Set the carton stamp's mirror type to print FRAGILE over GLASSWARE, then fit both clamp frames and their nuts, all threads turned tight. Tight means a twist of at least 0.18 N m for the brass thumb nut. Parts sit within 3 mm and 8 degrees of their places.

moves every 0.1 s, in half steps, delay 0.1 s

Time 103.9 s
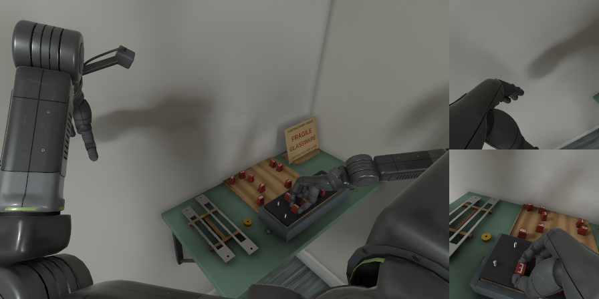C533 R556655405461588475444499583006t517532624i517560626m507545562r490543556l478542551e666597388 L430570368500600500560500420096t515512623i521394624m504394625r487393622l472396602e447574290

Rt500501500i500499500
Rt500499500i500501500
Rt500499500i500502500
Rt500498500i500502500
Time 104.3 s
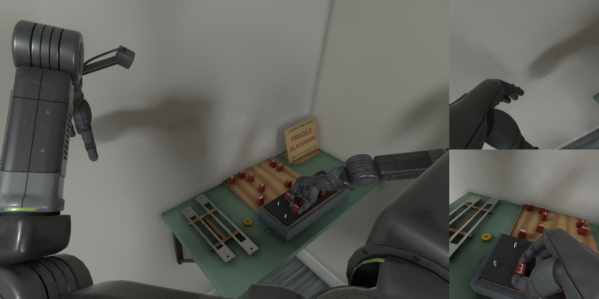C533 R556655405461588475444499583009t516530625i517562626m507545562r490543556l478542551e666597388 L430570368500600500560500420096t515512623i521394624m504394625r487393622l472396602e447574290

Rt500498500i500502500
R501490499t500495500i500505500m500499504r500499502l500499501
R500480500t499497500i499504500m500499506r500498506l501498505
R496460504501498499500r500498504l500498504
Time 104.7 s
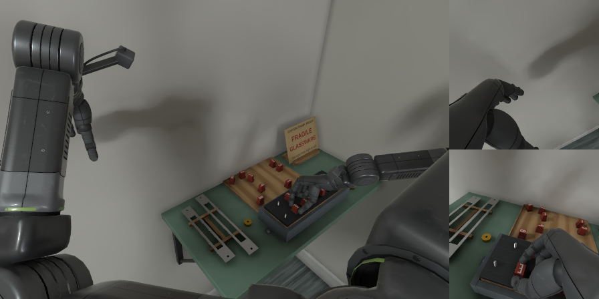C533 R556653405461588475444499583013t516527625i516566626m507545564r490543557l478541551e666596388 L430570368500600500560500420096t515512623i521394624m504394625r487393622l472396602e447574290

R490444513506496494500m500500506r500497504l501498504
R475448534512492484500m500500502r500498504l500499504
R460466556519488474500i499500499m500500502
R445482575526484464500m499500502l501500503
